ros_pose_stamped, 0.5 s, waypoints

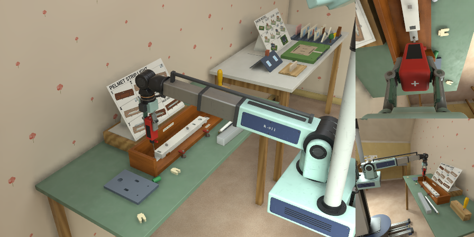R 782 76 213, -2 1 -100, -100 8 2, 41. Base. Camera -223 1178 1107, 53 -68 -50, -81 -59 -5
pose: {position: {x: 0.7818, y: 0.0764, z: 0.2132}, orientation: {x: 0.678, y: -0.735, z: -0.009, w: 0.003}}
gripper: {position: 0.0413}
base: {forward: 0.0000, left: 0.0000, turn_left: 0.000}

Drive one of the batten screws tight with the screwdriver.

pose: {position: {x: 0.7822, y: 0.0763, z: 0.2089}, orientation: {x: 0.678, y: -0.735, z: -0.006, w: 0.001}}
gripper: {position: 0.0316}
base: {forward: -0.0002, left: 0.0000, turn_left: 0.000}
